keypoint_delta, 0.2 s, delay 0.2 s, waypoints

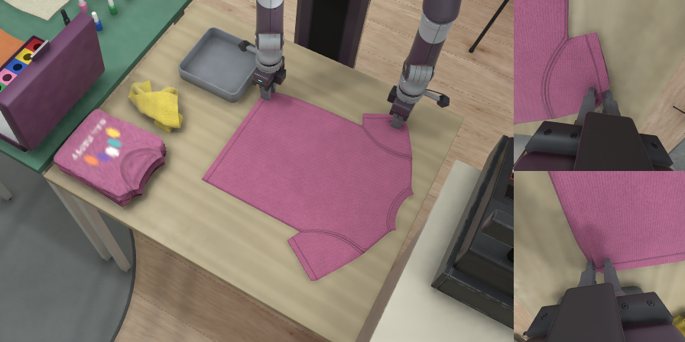R 30 1286 958, 0 100 0, -50 0 -86, 19. L 389 1286 861, 0 100 0, 50 -1 86, 19. Base. Camera 1300, 0 88 48, 100 0 0

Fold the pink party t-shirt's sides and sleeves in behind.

R497503494494499493504499510 L498502494493500492504500508 B500500500
